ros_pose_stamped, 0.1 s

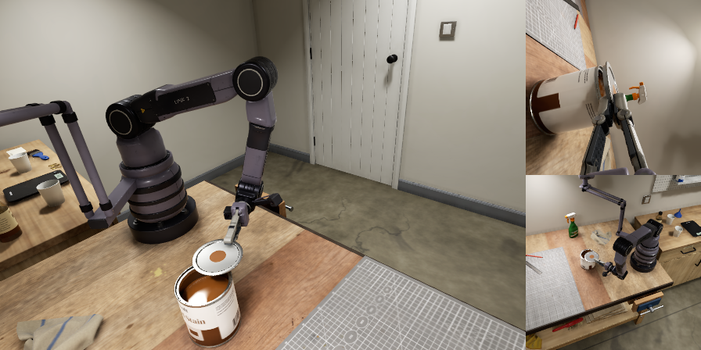R 254 -282 1008, -17 -99 -2, 0 -2 100, 2. Camera 373 -790 1418, -6 88 -46, 99 1 -11
pose: {position: {x: 0.2535, y: -0.2817, z: 1.0079}, orientation: {x: 0.712, y: -0.059, z: -0.060, w: 0.697}}
gripper: {position: 0.0024}

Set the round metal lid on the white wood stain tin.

pose: {position: {x: 0.2360, y: -0.2966, z: 1.0059}, orientation: {x: 0.708, y: -0.062, z: -0.063, w: 0.701}}
gripper: {position: 0.0000}
